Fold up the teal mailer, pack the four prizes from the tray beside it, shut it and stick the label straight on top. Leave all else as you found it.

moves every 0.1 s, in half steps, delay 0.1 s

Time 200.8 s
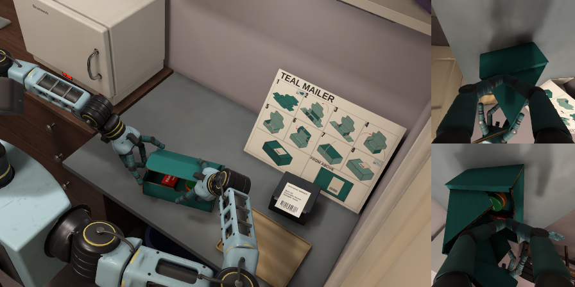C548 R510759443459576550460535415000t519497626i519509631m481566631r481434631e527706340 L472759461557581488539486591000t519507631i519493630m481434631r481566632e368705490

R515518495491494500500e504500518 L499506516479498530500
Rr500510503 L499504512488500526500
R503510496 L501500506494500516500
Rr499512504
L498498501
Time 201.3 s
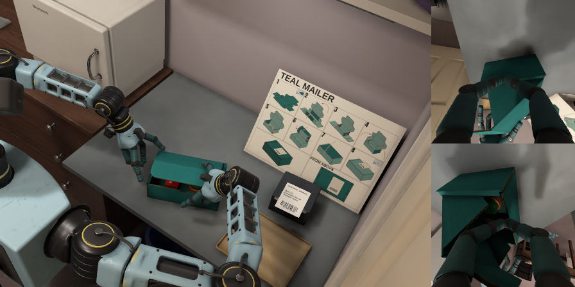C548 R512760442457577547463533413000t519497626i519509631m481566631r481431630e527706341 L472760463545587481540500592000t519507631i519493630m481434631r481566632e373704490

L497500499500500500500
hold
Lt500513500i500493500m500489495
Lm500485492
Lt500514500i500492500m500486492
Lt500515500i500491501m500490494
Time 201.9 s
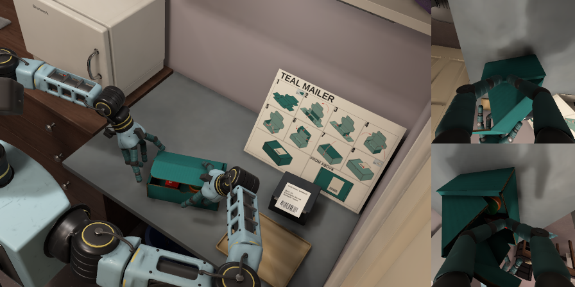C548 R512760442457577548463533413000t519497626i519509631m481566631r481431630e527706341 L472760463545587481540500592013t519518631i519488630m481424626r481566632e373704490

Li500490501
Li500490501
Li500490500
Li500490500
hold
